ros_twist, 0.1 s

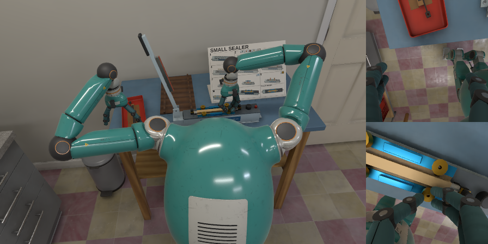R 375 -50 92, -1 1 -100, 53 -85 -1, 10, tips 0 -14 144, 12 14 145, -12 14 145. L 183 404 173, 0 0 -100, 0 -100 0, 126, tips 0 75 145, 12 -74 147, -12 -74 147. Base. Camera -548 11 826, 74 13 -66, 11 -99 -8

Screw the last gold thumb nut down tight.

right_twist: {linear: {x: 0.000, y: 0.000, z: 0.000}, angular: {x: 0.08, y: 0.00, z: 1.73}}
right_gripper: {position: 0.013}
right_thumb: {thumb_x: 0.000, thumb_y: -0.029, thumb_z: 0.000}
right_index: {index_x: 0.000, index_y: 0.032, index_z: 0.005}
right_middle: {middle_x: 0.000, middle_y: 0.019, middle_z: -0.010}
left_twist: {linear: {x: 0.000, y: 0.000, z: 0.000}, angular: {x: 0.00, y: 0.00, z: 0.00}}
left_gripper: {position: 0.126}
left_thumb: {thumb_x: 0.000, thumb_y: 0.000, thumb_z: 0.000}
left_index: {index_x: 0.000, index_y: 0.000, index_z: 0.000}
left_middle: {middle_x: 0.000, middle_y: 0.000, middle_z: 0.000}
cmd_vel: {linear: {x: 0.000, y: 0.000}, angular: {z: 0.00}}
